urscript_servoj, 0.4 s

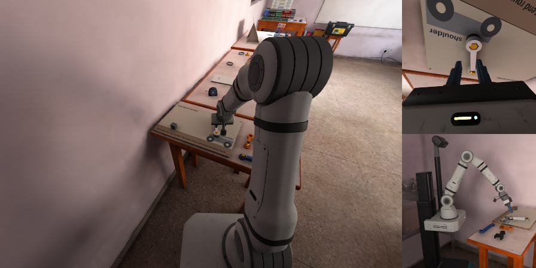R joints -7 22 119 -11 13 15, 603 59 93, 45 1 -89, -5 100 -1, 30. Torso joints 421. Base. Camera 4 152 657, 69 2 -73, 2 -100 0
servoj([-0.1262, 0.3768, 2.0750, -0.2007, 0.2334, 0.2627])
rq_move(186)
set_torso([0.421])
set_base([0.000, 0.000, 0.0000])

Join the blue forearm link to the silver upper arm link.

servoj([0.0686, 0.2577, 2.1871, 0.3279, 0.3384, -0.6858])
rq_move(175)
set_base([0.000, 0.000, 0.0001])
